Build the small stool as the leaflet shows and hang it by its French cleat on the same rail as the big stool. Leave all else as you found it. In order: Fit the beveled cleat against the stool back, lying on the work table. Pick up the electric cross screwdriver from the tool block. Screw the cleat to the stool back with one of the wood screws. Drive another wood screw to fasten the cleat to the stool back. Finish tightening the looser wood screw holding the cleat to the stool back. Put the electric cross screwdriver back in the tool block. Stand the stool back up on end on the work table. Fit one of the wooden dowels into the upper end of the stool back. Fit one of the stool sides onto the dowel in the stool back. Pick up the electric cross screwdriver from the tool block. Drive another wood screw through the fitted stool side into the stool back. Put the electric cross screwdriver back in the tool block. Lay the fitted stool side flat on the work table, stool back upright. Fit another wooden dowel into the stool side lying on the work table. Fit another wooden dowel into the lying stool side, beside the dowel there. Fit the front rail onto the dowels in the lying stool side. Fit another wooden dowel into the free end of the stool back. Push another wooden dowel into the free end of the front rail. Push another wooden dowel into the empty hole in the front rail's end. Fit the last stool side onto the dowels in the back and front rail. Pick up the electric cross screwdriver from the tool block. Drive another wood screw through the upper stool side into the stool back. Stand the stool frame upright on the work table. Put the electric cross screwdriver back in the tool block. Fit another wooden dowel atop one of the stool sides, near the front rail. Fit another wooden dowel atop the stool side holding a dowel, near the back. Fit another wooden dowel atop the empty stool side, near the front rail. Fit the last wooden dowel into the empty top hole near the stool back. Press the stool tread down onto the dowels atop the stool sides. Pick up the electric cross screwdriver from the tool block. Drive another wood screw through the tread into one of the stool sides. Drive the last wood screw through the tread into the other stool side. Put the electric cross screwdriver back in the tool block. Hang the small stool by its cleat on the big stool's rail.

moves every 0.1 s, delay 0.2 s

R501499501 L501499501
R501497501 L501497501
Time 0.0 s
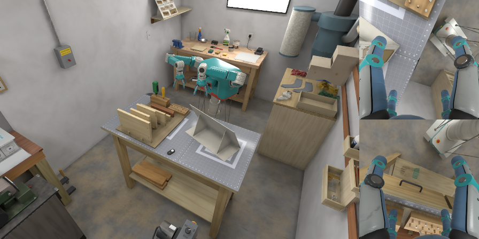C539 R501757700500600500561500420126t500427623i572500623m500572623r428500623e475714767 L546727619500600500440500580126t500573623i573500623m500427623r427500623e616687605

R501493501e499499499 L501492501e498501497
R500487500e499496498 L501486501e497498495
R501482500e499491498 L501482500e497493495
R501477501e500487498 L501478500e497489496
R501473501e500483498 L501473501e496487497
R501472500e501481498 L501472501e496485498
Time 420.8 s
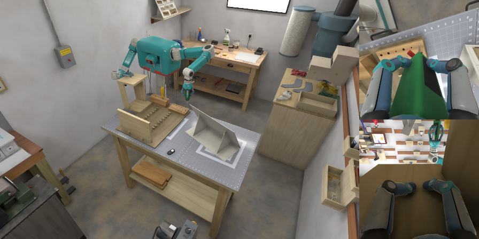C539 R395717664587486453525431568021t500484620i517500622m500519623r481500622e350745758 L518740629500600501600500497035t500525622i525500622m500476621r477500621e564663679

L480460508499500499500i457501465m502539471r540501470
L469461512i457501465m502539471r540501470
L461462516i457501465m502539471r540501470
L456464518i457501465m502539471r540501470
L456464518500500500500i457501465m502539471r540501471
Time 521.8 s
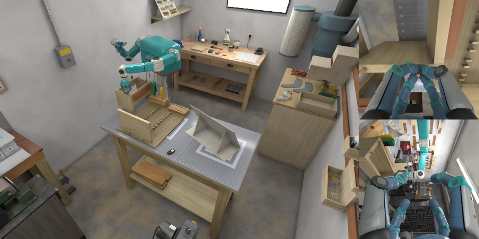C539 R356685756555501417440431460055t500465623i534500623m500534623r466500623e347740842 L385737635500600500597500523006t500509623i511500623m500489623r491500623e457673636

L536484457492497504500t500512501i513500501m500489501r488500501
L538487454492496504500t500504500i505500501m500496500r495500501
L538488454492496504500t500511500i511500501m500489500r489500501
L537488454491497503500t500503500i503500500m500496500r496500500
L538487453491497503500t500510500i510500500m500489500r489500500e535495498
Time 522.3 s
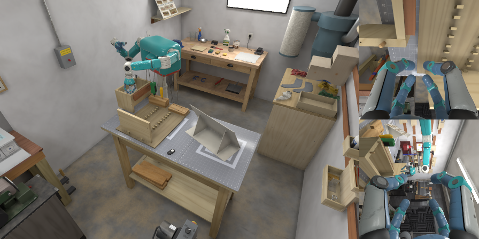C539 R356685756555501417440431460055t500465623i534500623m500534623r466500623e347740842 L399727617495599489596508527025t500519623i520500623m500481623r481500623e474666632

L538487453491497504500t500503500i504500500m500496500r496500500e534494500
L538488454491496504500t500509500i510500500m500491500r490500500e532496501
L538488454492496504500t500503500i504500500m500497500r496500500e529498502
L538488454492497504500t500508500i509500500m500491500r491500500
L538488453491497504500t500503500i503500500m500496500r497500500
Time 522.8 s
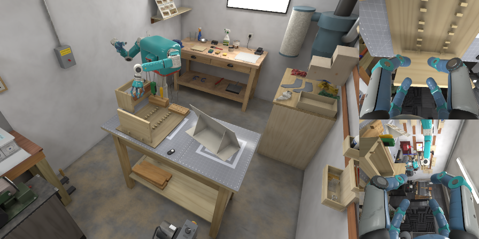C539 R356685756555501417440431460055t500465623i534500623m500534623r466500623e347740842 L419720591489595472593520531045t500529623i529500623m500471623r471500623e493664631

L537488453491496504500t500508500i508500500m500492500r492500500
L537487454491496504500t500503500i503500500m500497500r497500500
L538487454491496504500t500508500i508500500m500492500r492500500
L537488454491497504500
L534489458492497503500e504501501
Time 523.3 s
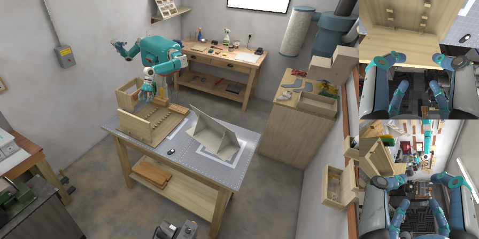C539 R356685756555501417440431460055t500465623i534500623m500534623r466500623e347740842 L440714565484589457589531533063t500538623i538500623m500462623r462500623e505665632

L529491465493497503500
L520492476495498502500
L512495486497499501500
L505497494
L502498499
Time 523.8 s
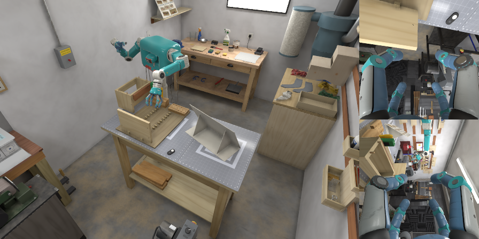C539 R356685756555501417440431460055t500465623i534500623m500534623r466500623e347740842 L456709544482582445585540533074t500544623i543500623m500456623r457500623e507666633

hold
hold
hold
hold
hold
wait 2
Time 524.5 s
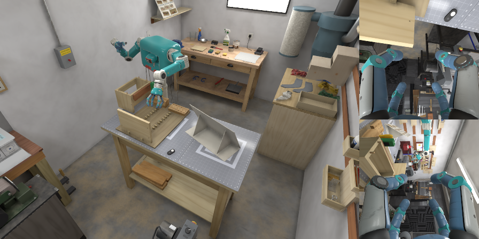C539 R356685756555501417440431460055t500465623i534500623m500534623r466500623e347740842 L457709543482581444585541533074t500544623i544500623m500456623r457500623e507667633

B498500495
B492500482
B484500463
L501497504 B477500449
R504498504 B474499441
L500498501 B474497437
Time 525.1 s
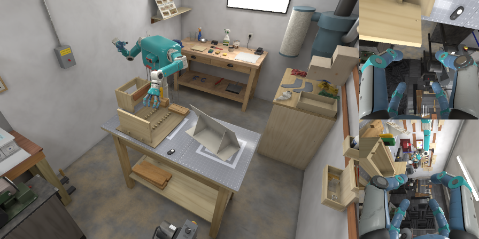C539 R358685762551501414438431462055t500465623i534500623m500534623r466500623e354740849 L449709544479581445587541528074t500544623i544500623m500456623r457500623e504667632

B478496439
B484496448
R499499500 B493495466
R499499499 L501500499
hold
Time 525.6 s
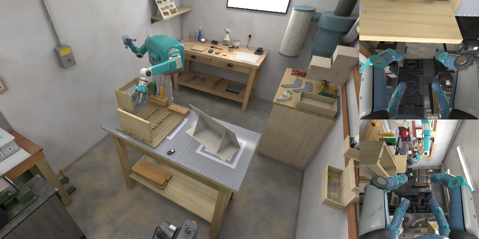C539 R370685784537501407433431473055t500465623i534500623m500534623r466500623e379740869 L424709554471581449590541514074t500544623i544500623m500456623r457500623e492667631

R500499498 L503499499
R504498501
hold
hold
hold
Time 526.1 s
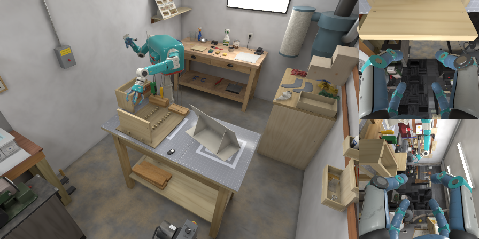C539 R371685787534501406433431475055t500465623i534500623m500534623r466500623e382740872 L419709555469581450590541512074t500544623i544500623m500456623r457500623e489666631

hold
hold
L502503501 B500500500
L501511500
L501522500
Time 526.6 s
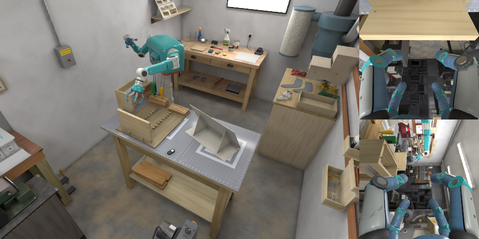C539 R371685787534501406432431475055t500465623i534500623m500534623r466500623e383740872 L418709555469581450590541511074t500544623i544500623m500456623r457500623e489666631

L501531500
L501536500
L502534500
L502525500500500501500
L502515500
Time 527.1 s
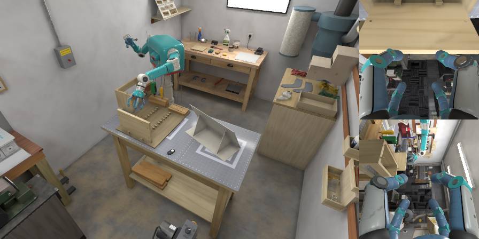C539 R371685787534501406432431475055t500465623i534500623m500534623r466500623e383740872 L419722555469581450590541511074t500544623i544500623m500456623r457500623e489671630

L501506501
L501501501
hold
hold
hold
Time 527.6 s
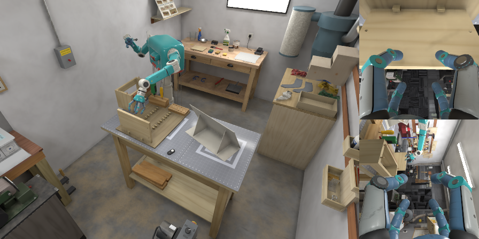C539 R371685787534501406432431475055t500465623i534500623m500534623r466500623e383740872 L419731555469581450590542511074t500544623i544500623m500456623r457500623e489674629

hold
L497499496
L493501491
L489504487500500499500
L488506485
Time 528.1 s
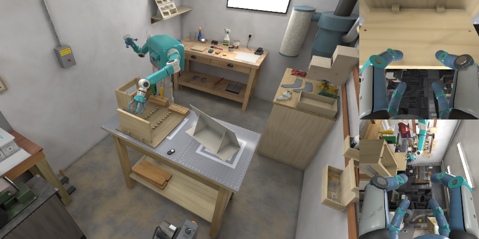C539 R371685787534501406432431475055t500465623i534500623m500534623r466500623e383740872 L419730554469581450590542511074t500544623i544500623m500456623r457500623e488675629

L492514490
L497521495
L501520498
L501514500
L500506501
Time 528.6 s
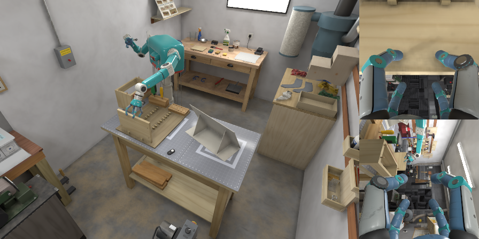C539 R371685787534501406432431475055t500465623i534500623m500534623r466500623e383740872 L414737549470581450591541511074t500544623i544500623m500456623r456500623e477682630

L500501501
hold
Lt500496500i496500500m500504500r504500500
Lt500488500i488500500m500512500r512500500
Lt500488500i488500500m500512500r512500500
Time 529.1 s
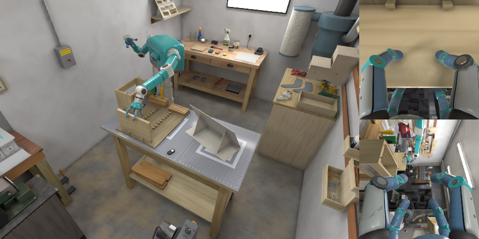C539 R371685787534501406432431475055t500465623i534500623m500534623r466500623e383740872 L414741549469581450590541511074t500544623i544500623m500456623r456500623e476684630

Lt500488500i488500500m500512500r512500500
Lt500487500i487500500m500513500r513500500
Lt500487500i501500500m500513500r513500500
Lt500487500m500513500r513500500
Lt500493496i487500495m500512495r512500495
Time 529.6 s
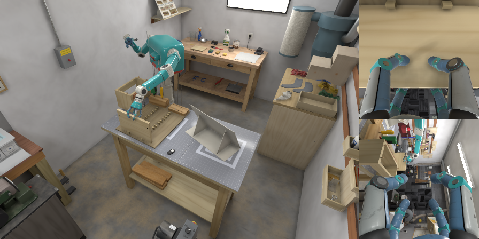C539 R371685787534501406432431475055t500465623i534500623m500534623r466500623e383740872 L414741549470581450591541511043t500527624i529500624m500471624r471500624e476684630

L500500500499500500500t500479487i466500483m500530481r531500481
L500500499499500500500t500467476i455500469m500541466r543500465
Lt500466476i455500465m500542464r543500463
Lt500468477m500541466r542500465
Lt500469479i456500466
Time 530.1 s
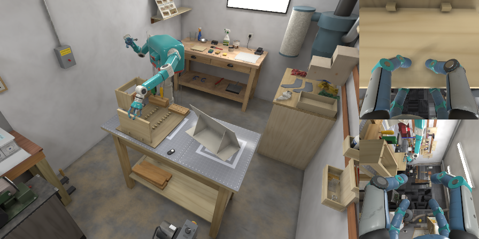C539 R371685787534501406432431475055t500465623i534500623m500534623r466500623e383740872 L415741549471582451591540512031t500523622i526500622m500478623r477500623e476684630

hold
hold
R500501494499499500500 L498492496
R500503487497499499500 L498484496e503488500
R499506477495498497500 L498469497e508482499
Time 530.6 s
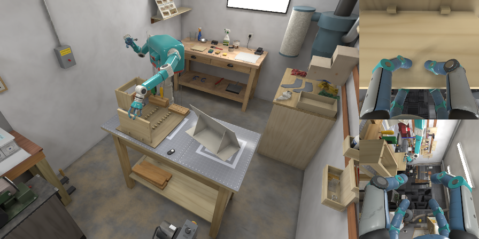C539 R371685787534501406432431475055t500465623i534500623m500534623r466500623e383740872 L415742550471583453591539513030t500521621i525500622m500478623r478500623e475684630

R498510468492497496500 L498455501497501504500e512478499
R497513458489496496500 L497451512500503505500t500471481m500541465
R497515450488495495500 L496453524503504505500t500478485i467500474m500541463r541500463
R498517447488495495500 L497459538509506504500i467500474m500540465r540500465
R499517447488495495500 L494456545511508506500t500479485r539500466
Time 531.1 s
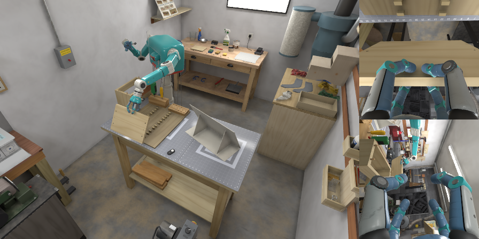C539 R370689772538488409430432480055t500465623i534500623m500534623r466500623e383748859 L413727552469583454591540512022t500515619i516500619m500479622r480500622e479676630

R498517448488495495500 L494457550512509505500
R498516448488495495500 L494456550512509505500
R498514453489496495500 L494458550513508505500
R499511461491497496500 L494459550513508505500
R500508474494498497500 L494458550513509506500t500479486i468499475m499540465r539499465e509487504
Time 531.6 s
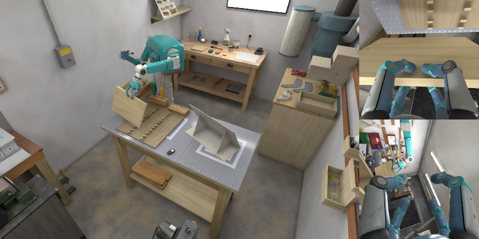C539 R369698743545463419425435487055t500465623i534500623m500534623r466500623e388757830 L410708576459588477589544508022t500515619i516500619m500479622r480500622e491666631

R501504486496499498500 L494458551514509506500i468499475m499540465r539499466e507488504
R501501495 L494459552514509505500i468499475m498540464r539499466e505490504
R501499499500500500500 L494462552513509505500i468499475m498540464r539499465
R500499501 L494467552513509506500i468499475m498540464r539499465
L494473554514509506500t499480486i468499475m498540464r539499466
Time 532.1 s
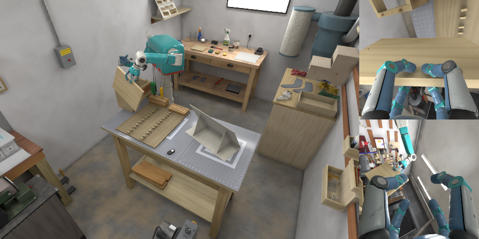C539 R369702729546452425422438492055t500465623i534500623m500534623r466500623e391757817 L406688603451587506587549506022t500515619i516500619m500479622r480500622e495660633

L494481556514509505500i468498475m498540464r539499466
L493486557514509505500t499480487i468498475m498540464r539499466
L493491559514508505500t499480487i468498475m498540463r539498466
L493494560514508505500t499480487i468498475m497540463r539498466e503500500
L493496560514509505500t499480487i468498475m497540463r539498466e501500500
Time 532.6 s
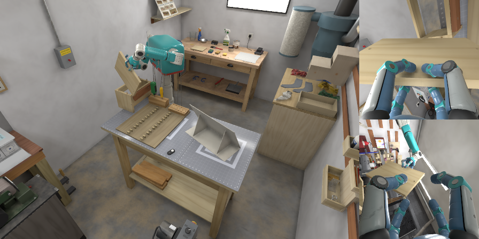C539 R369702729546453425422438491055t500465623i534500623m500534623r466500623e391757817 L402678632447578535584554505022t500515619i516500619m500479622r480500621e496659633

L492496560514509506500t499480487i468498475m497540463r539498466e497503499
L492498561515508505500t499480487i468498475m497540462r539498465e494505498
L492498560515508505500t499480487i468498475m497540462r539498465e490507497
L493497554513508505500t499480487i468498475m497540462r539498465e488506497
L494497546511506504500t499481487i468497475m497540462r539498465e488505498
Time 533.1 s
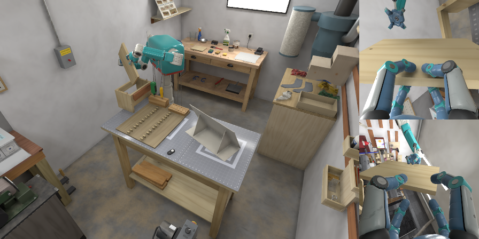C539 R369703729546453425422438491055t500465623i534500623m500534623r466500623e391757817 L397677665450562560581559506022t500515619i516500620m500479622r480500621e495660633

L496497533509504503500t499481488i469497476m497540462r539498466
L498497520506503503500t499481488i469497476m497540462r539498466
L499497509t499481488i469497476m497540462r539498466
L501497503502500501500t499481488i469497476m497540461r539498465
L502497500502500501500t499481488i469497476m497540461r539498465
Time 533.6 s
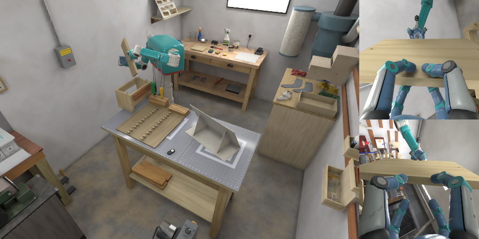C539 R369702730546453425422438491055t500465623i534500623m500534623r466500623e391757817 L394677687454549574578562508022t500515619i516500620m500479622r480500621e489662632

Lt499481488i469497476m497540461r539497465
L501497500t499481488i469497476m496540461r539497465
Lt499482489i469497477m496540461r539497465
L501497501502500501500t499482489i469497477m496540461r539497465
Lt499482489i470497477m496540461r539497465 B501500503
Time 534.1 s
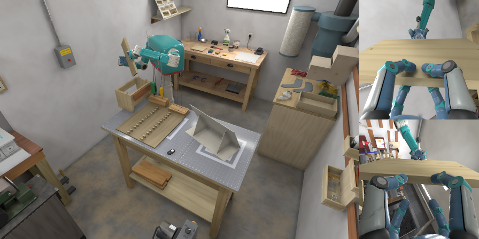C539 R369702729546453425422438491055t500465623i534500623m500534623r466500623e391757817 L394677687454548575578562509022t500515619i516500620m500479622r480500621e489662632

Lt499482489i470497477m496540460r539497465 B504500513
Lt499482489i470496477m496540460r539497465 B507500527
Lt499482489i470496477m496540460r539497465 B511501541
R502499499 L502498499t499482489i470496477m496540460r539497465 B514502551
Lt499482490i470496478m496540460r539497465 B517504560
